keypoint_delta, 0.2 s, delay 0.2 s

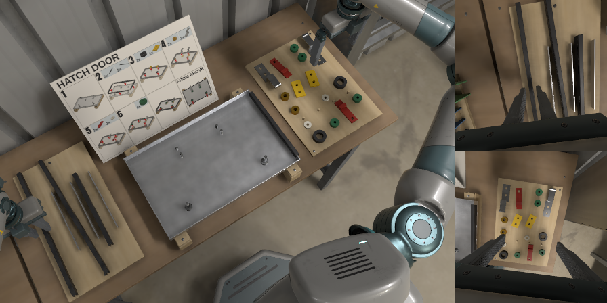R 305 976 706, 0 100 0, 85 0 53, 128. L -518 1118 214, 1 100 0, 85 -1 53, 26. Base. Camera 1169, 0 93 37, 100 0 0

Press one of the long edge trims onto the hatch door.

R500500500500499499500500499 L498528503499500500499500500 B500500500
